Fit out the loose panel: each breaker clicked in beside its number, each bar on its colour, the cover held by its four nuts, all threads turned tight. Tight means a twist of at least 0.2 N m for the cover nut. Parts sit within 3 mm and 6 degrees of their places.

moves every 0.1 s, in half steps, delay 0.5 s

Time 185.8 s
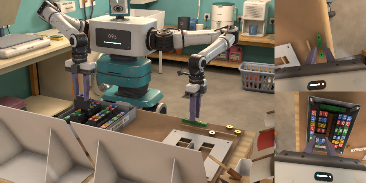C521 R438658647500600500588500453041e396568705 L566683647500600500555500584034e612598703

R496540502
R498532502
R500526500
R500522498
R500520500
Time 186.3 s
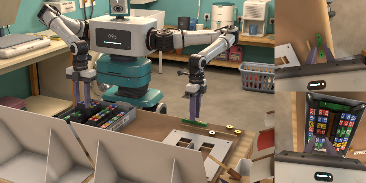C521 R438668647500600500588501453041e396572703 L566683647500600500555500584034e612598703

R500518500
R500524500
R500532500
R500538500
R500542500
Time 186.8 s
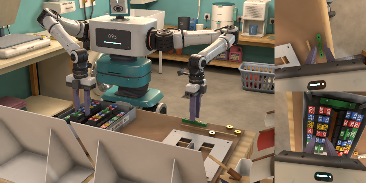C521 R438676647500600500588500453041e396577701 L566683647500600500555500584034e612598703

R500540500
R500518500
R500498500
R500492500
hold
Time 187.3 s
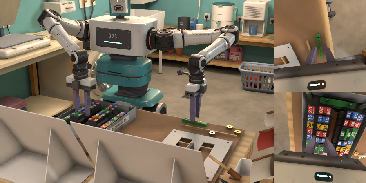C521 R438676647500600500588500453041e396578700 L566683648500600500555500584034e612598703

hold
hold
L502520500
R500492500500500500512 L502538500500500500466
L500530500
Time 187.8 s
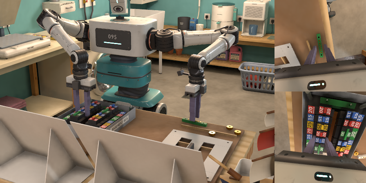C521 R438676647500600500588500453041e396577701 L565683647500600500555500584034e612598703

hold
hold
hold
hold
R500500502
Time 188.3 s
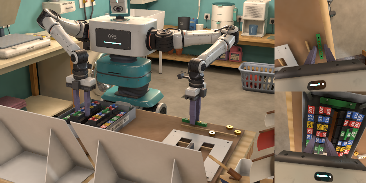C521 R438676647500600500588500453043e396577700 L566688647500600501555499584034e612598701

R500486500
R500468500500498500500 L498498498
R496458504500492500500 L484486497
R493458510500480500500 L462470494
R481472523500454500500 L429444492500498500500
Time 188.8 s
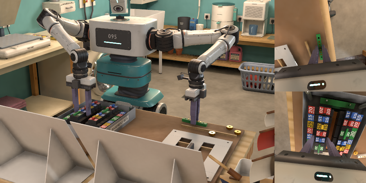C521 R438675647500600500588500453053e396577701 L566688647500600500555500584015e612598701

R468492536500428500500 L403424490
R461500544502410500500e450506533 L391420495500498500500
R459502547502402500500e450506537 L390428499
R461500546500400500500 L392454505500498502500
R461500548500400500483 L390478509500496502500
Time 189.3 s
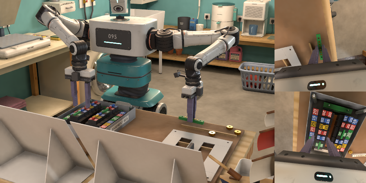C521 R437666648500600499593500464053e394573703 L560683646500600500554500584015e612598698

R459500549502400500500 L393492515
R459500549502400500500 L395498520500498500500
R461502548500400500500e457514547 L395500526500496502500e404508406
R459502549500400502500e461510548 L396500532500496502500e397502416
R459500549500400502500e463514550 L400500538e389502429
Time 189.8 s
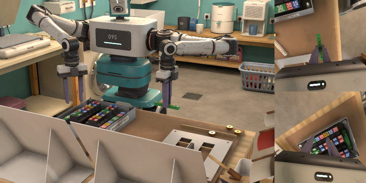C521 R426665661500600499587500549053e380574713 L530666646500600500552500585015e603604671

R461500548502400500500e463518554 L402502542500498502500
R459500549502400500500e467518556 L403500548500496502500
R459500549502400502500 L403500554
R459500549500400502500 L405500560
R461500546500400500500 L411502560500498502500
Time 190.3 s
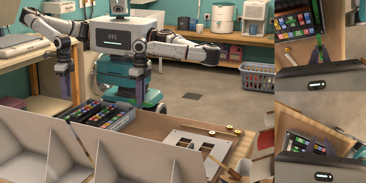C521 R415666674500600499510501600036e367578727 L501665653501600500550500587015e578607643

R461502546502402500500e480518561 L429514550
R463504544502406502500e484514559 L452528539502498502500
R472504534500428502500e489514547 L477534521
R481506523500452502500e496510526 L492532506
R491506511502476500500 L500518500
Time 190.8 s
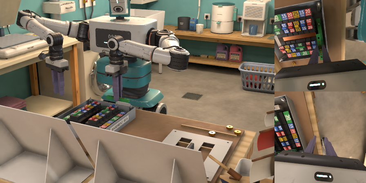C521 R404666688500600499425501566036e358584743 L475666667501600499548500588015e543608631

L502506498
R500500500
hold
L500500500
L500510500
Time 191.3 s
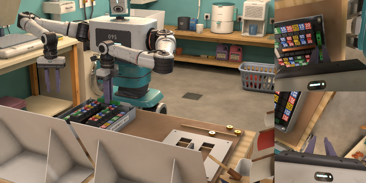C521 R396667697500600499400500505036e353588758 L466673674500600500547500588015e527612631

L500522500
L500526500
L500522500
L500516500
L500510500
L500506500
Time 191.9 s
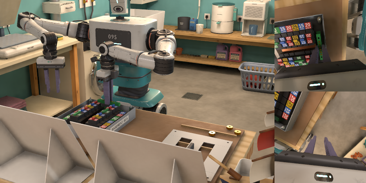C521 R396667697500600500400500504036e353589758 L466674674500600500547500588015e528613631

hold
hold
L502502500500500500510
L502502500500500500508
hold
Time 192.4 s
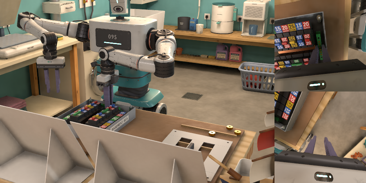C521 R396667697500600500400500504036e353588758 L466679674500600500547500588015e528616631

hold
L500502500
hold
L500492500
L500476500
L500454498
L502432496
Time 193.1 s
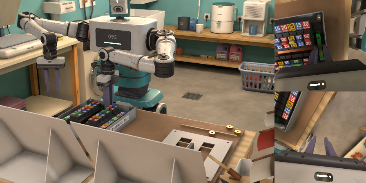C521 R396667697500600500400500504036e353589758 L466680674500600500547500588023e528616632

L509434479500498500500
L519454453500494500500
L527476424500492500500
L536492404500492500500
L540504393500490500500
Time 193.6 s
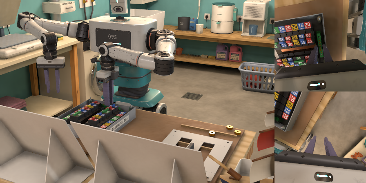C521 R396667697500600500400500504036e353588758 L466672674500600500547500588023e528613631

L541514391500490498500e573498510
L541522391498490498511
L541528391498490500500
L541534391498490500500
L541536391498488500500
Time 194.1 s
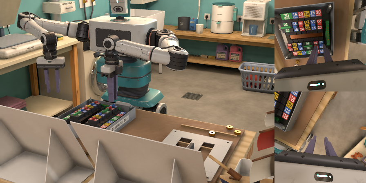C521 R396667697500600500400500504036e353589758 L473664655499600500541500591023e541608631

L539534391498488500500
L539536391498490500500
L540536393498490500500
L540534395498490500500
L533530412498492500500
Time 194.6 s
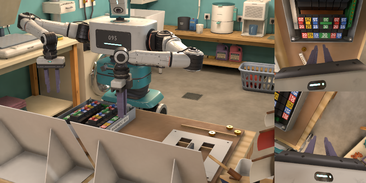C521 R396667697500600500400500504036e353589758 L485671625500600501532500595029e558610634

L522520437498494500500
L510512463
L503504486
hold
hold
